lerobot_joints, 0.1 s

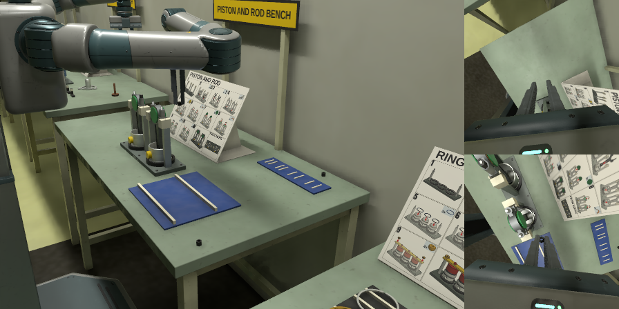R joints 88 40 -79 128 94 -98 -150, 468 -159 252, 1 0 -100, 86 -52 1, 12. L joints 116 66 -102 116 104 -96 123, 500 383 327, 0 -1 -100, 96 -29 0, 26. Torso joints 798. Base. Camera -129 -1360 604, 52 77 -38, 83 -56 1
{"right_j1.pos": 88.5, "right_j2.pos": 40.1, "right_j3.pos": -79.3, "right_j4.pos": 128.3, "right_j5.pos": 94.2, "right_j6.pos": -98.4, "right_j7.pos": -150.5, "right_grip.pos": 10, "left_j1.pos": 115.6, "left_j2.pos": 66.3, "left_j3.pos": -101.8, "left_j4.pos": 116.4, "left_j5.pos": 104.3, "left_j6.pos": -95.6, "left_j7.pos": 123.1, "left_grip.pos": 20, "t1.pos": 798.2, "forward.pos": 0.0, "left.pos": 0.0, "turn_left.pos": 0.0}

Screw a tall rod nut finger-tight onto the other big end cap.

{"right_j1.pos": 90.6, "right_j2.pos": 31.6, "right_j3.pos": -77.6, "right_j4.pos": 130.9, "right_j5.pos": 98.3, "right_j6.pos": -99.0, "right_j7.pos": -154.3, "right_grip.pos": 0, "left_j1.pos": 115.6, "left_j2.pos": 66.3, "left_j3.pos": -101.8, "left_j4.pos": 116.4, "left_j5.pos": 104.3, "left_j6.pos": -95.6, "left_j7.pos": 123.1, "left_grip.pos": 20, "t1.pos": 798.2, "forward.pos": 0.1, "left.pos": -0.1, "turn_left.pos": 0.0}
